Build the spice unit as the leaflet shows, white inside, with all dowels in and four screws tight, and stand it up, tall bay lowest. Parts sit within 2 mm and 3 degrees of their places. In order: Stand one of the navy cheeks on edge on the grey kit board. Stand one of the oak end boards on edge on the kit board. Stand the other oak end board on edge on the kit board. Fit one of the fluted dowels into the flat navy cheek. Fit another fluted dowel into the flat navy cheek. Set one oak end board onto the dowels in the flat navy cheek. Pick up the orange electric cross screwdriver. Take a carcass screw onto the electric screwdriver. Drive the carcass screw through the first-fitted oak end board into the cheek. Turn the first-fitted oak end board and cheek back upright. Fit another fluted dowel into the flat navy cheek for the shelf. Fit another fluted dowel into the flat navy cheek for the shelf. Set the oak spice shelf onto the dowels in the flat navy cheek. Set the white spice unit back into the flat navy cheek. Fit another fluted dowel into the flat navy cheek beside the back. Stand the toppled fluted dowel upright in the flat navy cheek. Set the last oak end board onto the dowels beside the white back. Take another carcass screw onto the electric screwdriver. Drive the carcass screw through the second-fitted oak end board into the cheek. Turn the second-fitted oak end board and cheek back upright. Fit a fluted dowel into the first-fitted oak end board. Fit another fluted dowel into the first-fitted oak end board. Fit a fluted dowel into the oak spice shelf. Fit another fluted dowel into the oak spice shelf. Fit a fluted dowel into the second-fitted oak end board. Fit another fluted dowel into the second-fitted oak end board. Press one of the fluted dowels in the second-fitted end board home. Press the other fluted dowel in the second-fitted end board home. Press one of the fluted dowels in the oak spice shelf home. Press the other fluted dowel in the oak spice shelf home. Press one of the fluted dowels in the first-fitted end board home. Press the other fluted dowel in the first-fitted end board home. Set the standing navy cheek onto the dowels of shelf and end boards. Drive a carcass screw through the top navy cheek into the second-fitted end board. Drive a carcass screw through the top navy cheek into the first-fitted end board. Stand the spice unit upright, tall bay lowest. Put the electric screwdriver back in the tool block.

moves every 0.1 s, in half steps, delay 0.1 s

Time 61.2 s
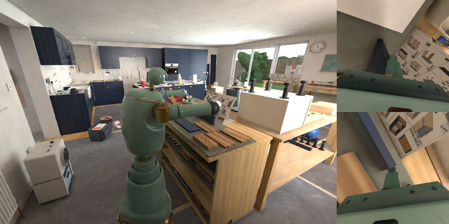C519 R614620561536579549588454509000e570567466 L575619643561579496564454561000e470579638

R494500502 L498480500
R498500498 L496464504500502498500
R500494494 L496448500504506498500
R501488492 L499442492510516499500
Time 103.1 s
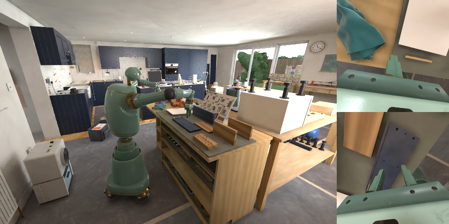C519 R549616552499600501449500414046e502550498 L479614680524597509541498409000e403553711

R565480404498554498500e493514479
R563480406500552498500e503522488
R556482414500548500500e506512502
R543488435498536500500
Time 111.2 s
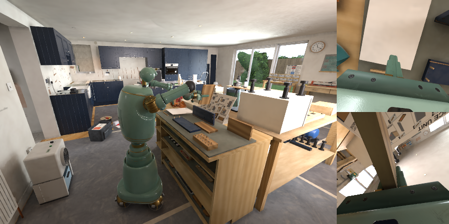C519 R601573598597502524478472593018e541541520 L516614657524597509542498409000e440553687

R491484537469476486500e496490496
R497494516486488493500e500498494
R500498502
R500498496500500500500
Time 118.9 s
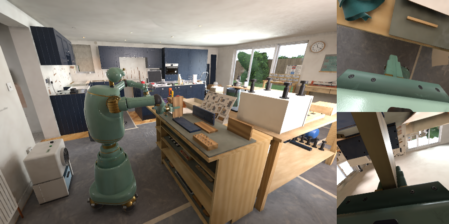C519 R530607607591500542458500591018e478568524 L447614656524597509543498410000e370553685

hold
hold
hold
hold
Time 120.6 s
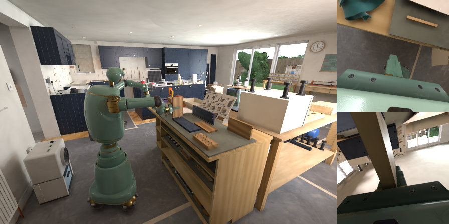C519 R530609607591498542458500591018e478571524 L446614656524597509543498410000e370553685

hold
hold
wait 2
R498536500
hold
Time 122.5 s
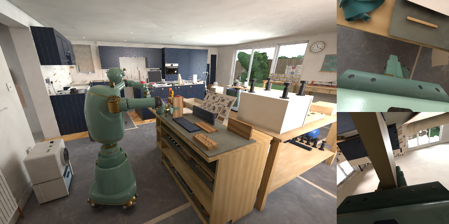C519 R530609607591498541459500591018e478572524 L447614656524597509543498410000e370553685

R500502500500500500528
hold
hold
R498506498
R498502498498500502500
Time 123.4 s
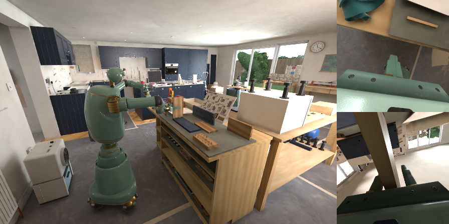C519 R530605607591500541459500591046e478569522 L447614656524597509543498410000e370553685

R500398500e495430484
R500404500498500502500e491432485
R496428498495500510500
R492452495493500518500
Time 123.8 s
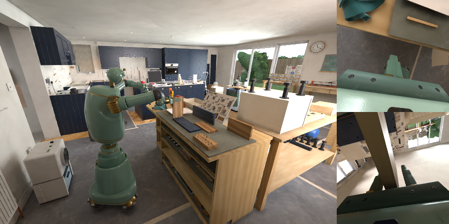C519 R530584607591501541459501591046e477555518 L447614656524597509543498410000e370553685

R486484493488500525500
R484500493486500529460
R483508491486500531460
R483508491486500529475
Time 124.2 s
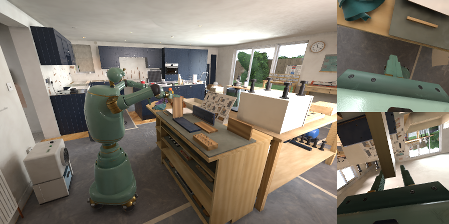C519 R528578606589520541458501591025e475545515 L447614656524597509543498410000e370553685

R486512495491500519500
R492516497495500510500
R498524498
R500534498
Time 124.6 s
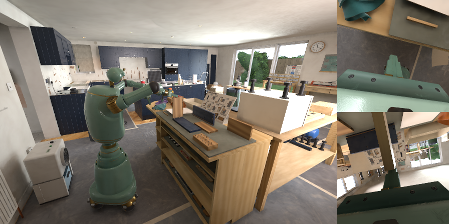C519 R525578605585535539458501591000e474541514 L447614656524597509543498410000e370553685

R502540498 L502504500
R502546500
R504552500e501508510
R504554500e503512508
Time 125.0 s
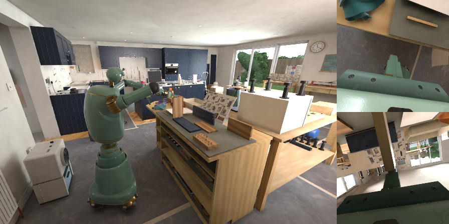C519 R524578605586532539458500591000e474542514 L446613656524597509543498410000e370553685

R504554500e506516504
R504554500e503512508
R504556500
hold
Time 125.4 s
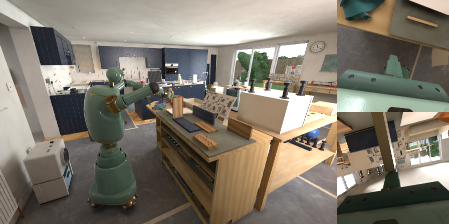C519 R524579605587530540458501591000e474542514 L446613656524597509543498410000e371553685

R504556500
hold
hold
hold
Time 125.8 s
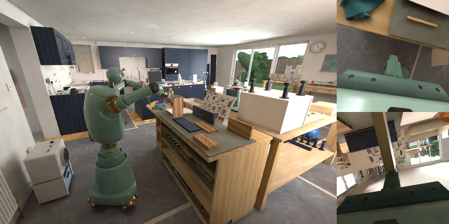C519 R524579605587530540458500591000e474542514 L446613656525596509543498410000e371553685

hold
R506556500
hold
hold
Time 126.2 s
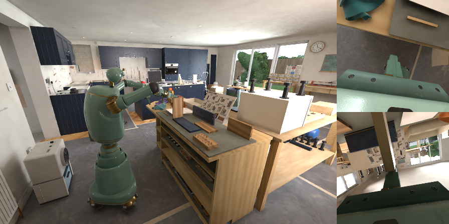C519 R524579605587530540458500591000e474542514 L446613656525596509543498410000e371553685

hold
hold
hold
hold
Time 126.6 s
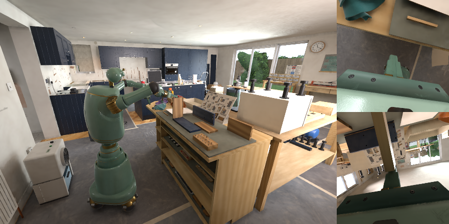C519 R524579605587530540458500591000e474542514 L446613656525596509543498410000e370553685

hold
hold
R506556500
hold
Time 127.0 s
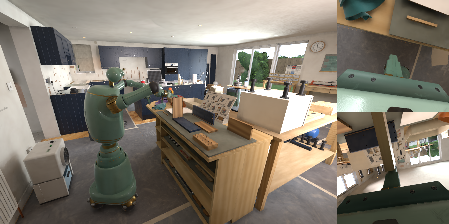C519 R524579605587530540458500591000e474542514 L446613656525596509543498410000e370553685

hold
hold
hold
hold
hold
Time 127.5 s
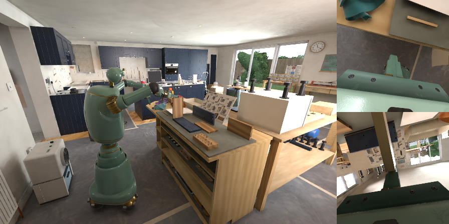C519 R524579605587530540458501591000e474542514 L446613656525596509543498410000e370553685

hold
R504556500
hold
R506556500
hold
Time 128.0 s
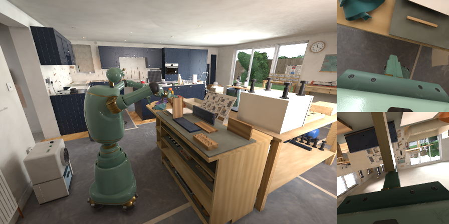C519 R524580605587530540458501591000e474542514 L446613656525596509543498410000e370553685

hold
hold
hold
hold
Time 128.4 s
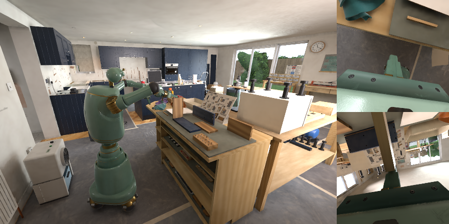C519 R524580605587530540458501591000e474543514 L446613656525596509543498410000e370553685

hold
hold
R506556500
hold
hold
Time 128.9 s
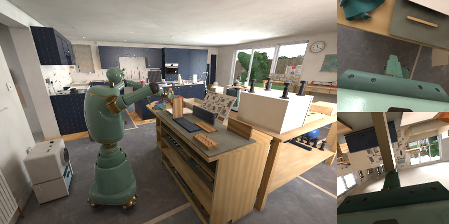C519 R524580605587530540458501591000e474543514 L446613656525596509543498410000e370553685

R506558500
hold
hold
hold
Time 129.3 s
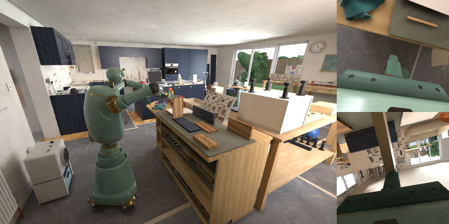C519 R524580605587529540458501591000e474543514 L446613656525596509543498410000e370553685

hold
hold
hold
hold
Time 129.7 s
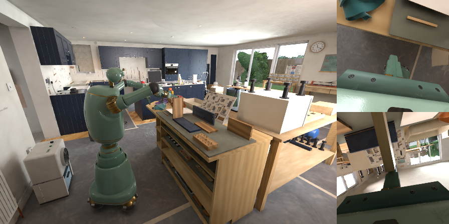C519 R524580605587530540458501591000e474543514 L446613656525596509543498410000e370553685

hold
hold
hold
hold
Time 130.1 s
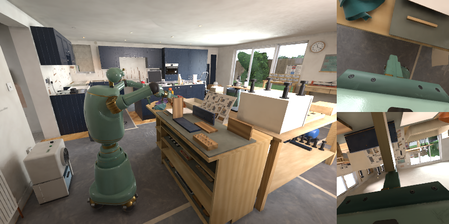C519 R524580605587530540458501591000e474543514 L446613656525596509543498410000e370553685

hold
hold
R506558500
hold
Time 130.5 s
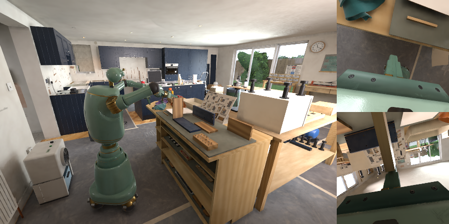C519 R524580605587530540458501591000e474543514 L446613656525596509543498410000e370553685

hold
hold
hold
hold
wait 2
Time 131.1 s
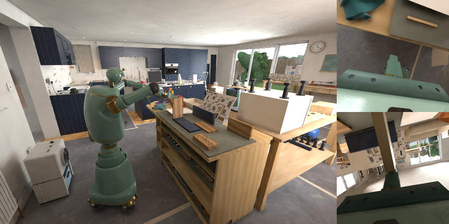C519 R524580605587529540458501591000e474543514 L446613656525596509543498410000e370553685

hold
R506558500
hold
hold
hold
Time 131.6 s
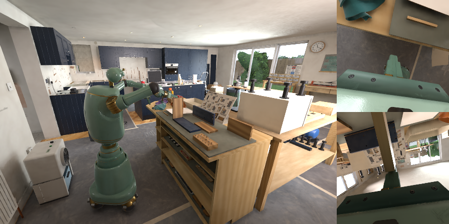C519 R524580605587530540458501591000e474543514 L446613656525596509543498410000e370553685

hold
hold
hold
hold
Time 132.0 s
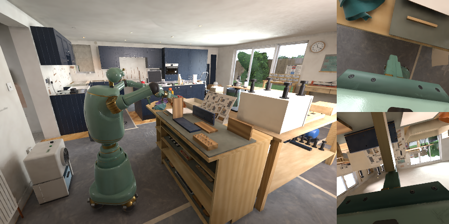C519 R524580605587529540458501591000e474543514 L446613656525596509543498410000e370553685

hold
hold
hold
hold
hold
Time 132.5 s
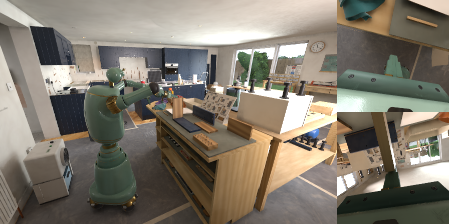C519 R524580605587529540458501591000e474543514 L446613656525596509543498410000e370553685

hold
R506556500 L497502518498496502540
R506552500 L487498539498492504540
R506548500 L473490566496488506540
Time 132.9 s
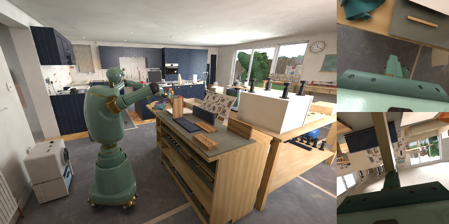C519 R524580605587530540458500591000e474543514 L445613657524597509544498410006e369553686

R506544500 L462484588495484508533
R504538500 L453478603493482510500
R504534500 L450478607493480510500
R504528500 L450476609495478510500
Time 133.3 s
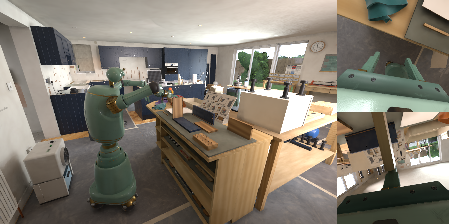C519 R525580605586531540458501591000e474542514 L437608675519598508553496415070e357556688

R506522500 L448476609495478512500
R504518500 L448476611493478512500
R504512500 L448476609493478510500
R502506500 L446476608495480510500e492490497
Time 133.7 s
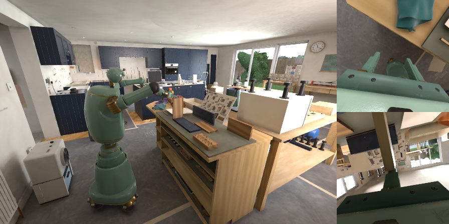C519 R525580605585534539458501591000e474542514 L425602698511599505567496425070e348557688

R502502500 L446474608495480510500
R500496500 L447476602495480510500
R500494500 L451480593497482510500
R500496498 L463484572499486508500
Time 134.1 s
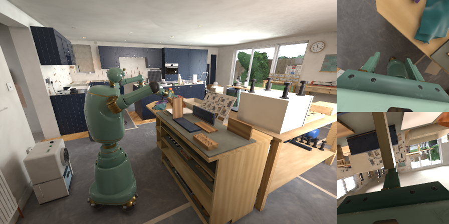C519 R525579605585536539458501591000e474541514 L413596721504600500577497437070e349555688

R500500498 L477490546500490504500
L488498523
L497502508502498502500
hold
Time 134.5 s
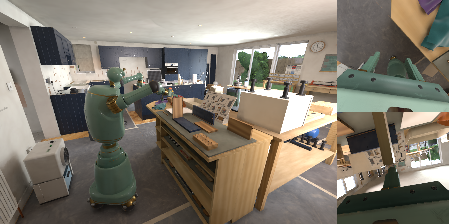C519 R525578605585536539458501591000e473540514 L407592732501600499582499442070e353553688

hold
hold
hold
R500506500 L500506500
hold
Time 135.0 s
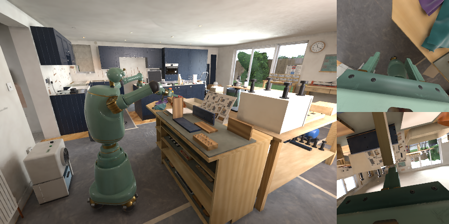C519 R525578605585536539458501591000e473540514 L408592733500600499582500443070e354553688

hold
hold
hold
R498492500e504508494 L498492498e500496500
R496472500e509510491 L498474498e502486498
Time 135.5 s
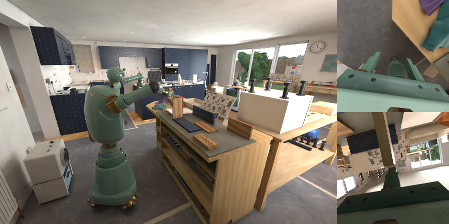C519 R525578605585536539458501591000e473540514 L408593733500600499582500443070e354553688

R496456498e505504488 L496458498e504474496
R496452498502500498500e503500492 L496452498e508466495
R500456498e500500494 L500456500e510466495
R502464500500500500500e498502496 L502464500500500500500e510468495
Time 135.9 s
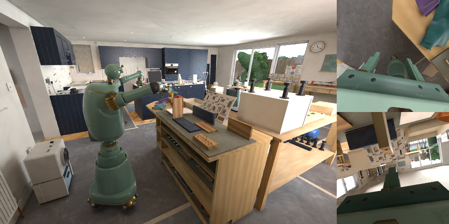C519 R525569605585535539458500591000e474541512 L407583733500600499582500443070e355548687

R502478502e500510500 L502476500e508476497
R502494502e504528502 L500492500e504492500
Re504524500 L500504500e502504502
R502504498500500500500
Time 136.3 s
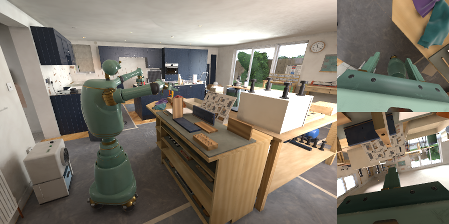C519 R525563605585536539458501591000e474543512 L407577733500600499582500443070e357543686

hold
hold
R498502500
B501504498
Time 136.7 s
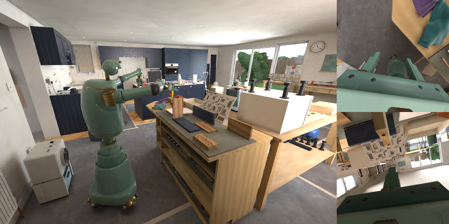C519 R525563605585536539458501591000e475544512 L408577733500600499582500443070e357544686

B503510494
B506518488
B508526483
B510533479
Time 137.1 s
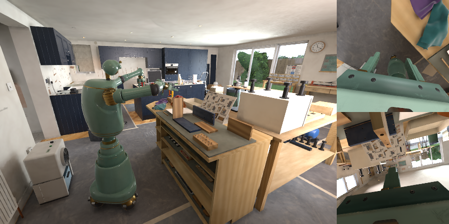C519 R526563606586536537460500592000e473544514 L411577736500600500581500441070e359544691

B512539475
B515545471
B517551467
B519556464
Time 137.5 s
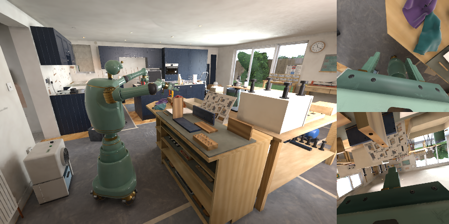C519 R528563611588536531467500594000e468544523 L422577749500600500576500436070e368544707

B520560461
B521562460
B521565458
B521565458
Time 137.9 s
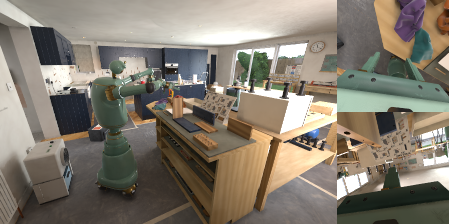C519 R531563617591536522477500597000e462544537 L440577765500600500569500428070e384544732

B522565458
B522565458
B521563459
B520560461
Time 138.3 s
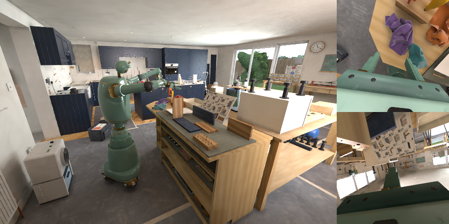C519 R537563625593536508491501600000e458544554 L468578785500600499559500419070e404544757

B518555465
B517551467
B515545471
L500502498 B513539475
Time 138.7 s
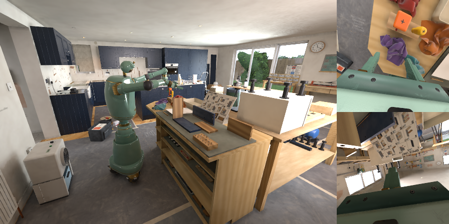C519 R542563630593536498502501600000e455544568 L491578797500600499549499413070e425544777

B511534478
B508526484
B505519488
B503511493
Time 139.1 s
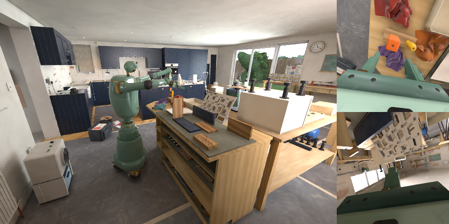C519 R545563634593536492509501600000e455544577 L506578803500600499543499410070e439544787

hold
hold
hold
hold
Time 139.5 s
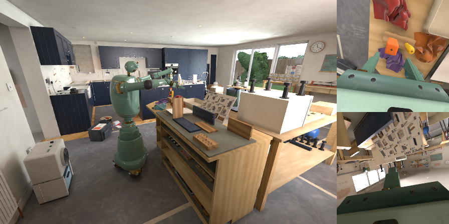C519 R546563634593536490510501600000e455544579 L509578804500600499542500409070e441544789

hold
hold
hold
L502512504500504500500
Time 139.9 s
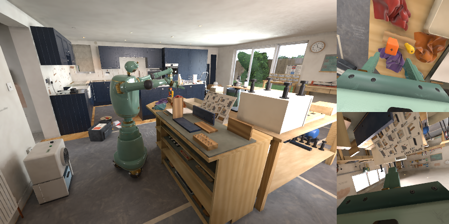C519 R546563634593536491510501600000e455544579 L509578804500600499542500409070e441544789

L503524510502506500500
R500502500 L505530510502506498500
L503526510502508498500
L502516506
